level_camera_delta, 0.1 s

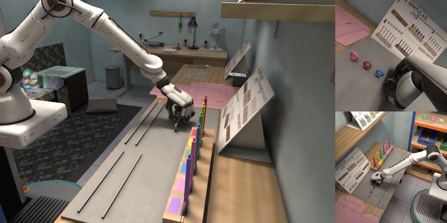R 73 501 981, 0 100 0, 97 0 -24, 0, tips 25 53 154, 27 78 157, 10 62 94, -14 58 83, -30 58 75. Base. Camera 1315, 1 42 91, 100 -3 0

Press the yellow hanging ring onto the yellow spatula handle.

R500496500t501507497i501491496m500500496r500501497l500501498 B500500500
